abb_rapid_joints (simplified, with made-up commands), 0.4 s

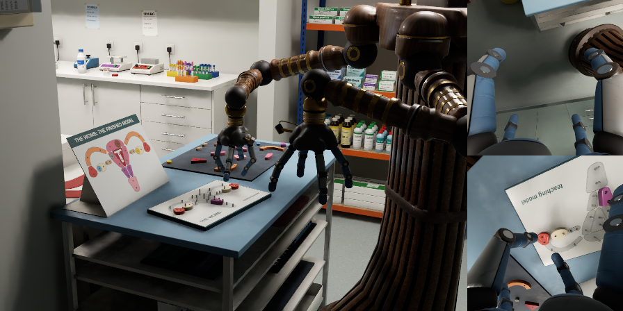R joints 47 76 -100 116 72 -87 92, 590 -156 88, 1 0 -100, 93 -37 1, 48, tips 0 -34 179, 146 0 157, 0 33 178, -144 0 160. L joints 86 77 -83 130 85 -103 132, 479 432 234, 0 0 -100, -2 -100 0, 195, tips 0 110 179, 110 0 179, 0 -110 179, -110 0 179. Torso joints 401. Base. Camera 964 1904 774, -17 -94 -29, -98 17 1
T_ROB_R: MoveAbsJ [47.4,75.7,-99.7,115.6,72.0,-87.2,91.5], v10, fine, tool0;
T_ROB_R: g_MoveTo 47.7;
T_ROB_R: Set_thumb [0.0,-34.0,179.2];
T_ROB_R: Set_index [146.2,0.0,157.5];
T_ROB_R: Set_middle [0.0,33.2,178.4];
T_ROB_R: Set_ring [-143.9,0.0,159.5];
T_ROB_L: MoveAbsJ [86.1,77.4,-83.0,130.5,84.5,-103.2,132.0], v10, fine, tool0;
T_ROB_L: g_MoveTo 195.4;
T_ROB_L: Set_thumb [0.0,109.7,178.8];
T_ROB_L: Set_index [109.8,0.0,178.8];
T_ROB_L: Set_middle [0.0,-109.7,178.8];
T_ROB_L: Set_ring [-109.8,0.0,178.8];
Set_torso [401.4];
Set_base [0.0,0.0,0.0];

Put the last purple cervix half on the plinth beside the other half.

T_ROB_R: MoveAbsJ [62.3,79.7,-105.1,125.1,72.6,-84.1,66.4], v300, fine, tool0;
T_ROB_R: Set_thumb [0.0,-33.6,178.7];
T_ROB_R: Set_index [146.0,0.0,157.7];
T_ROB_R: Set_middle [-0.1,33.4,178.4];
T_ROB_R: Set_ring [-145.9,0.0,157.6];
T_ROB_L: MoveAbsJ [86.0,77.4,-83.0,130.4,84.6,-103.3,132.0], v10, fine, tool0;
Set_base [0.0,0.1,0.0];
